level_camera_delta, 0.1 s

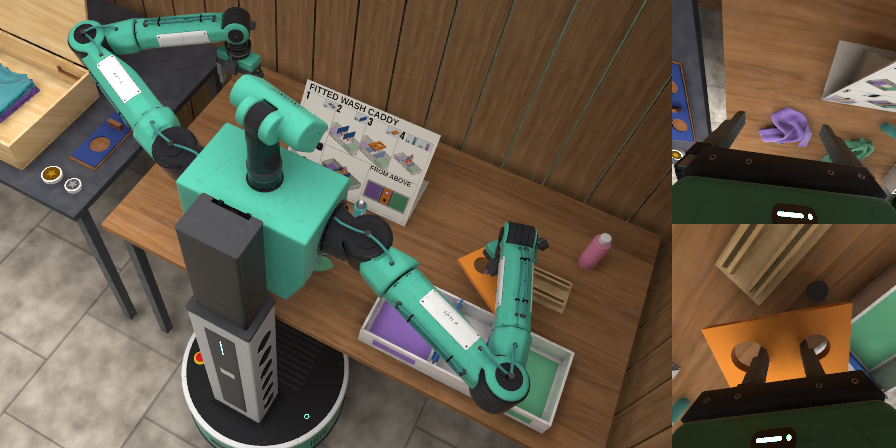R 508 1440 782, 0 100 0, 46 0 -89, 43. L -187 1287 1298, 0 100 -1, 88 0 -47, 110. Base. Camera 1562, 5 84 55, 100 -6 0

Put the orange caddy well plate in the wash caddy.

R484499467499523501490 L500500500 B500500500
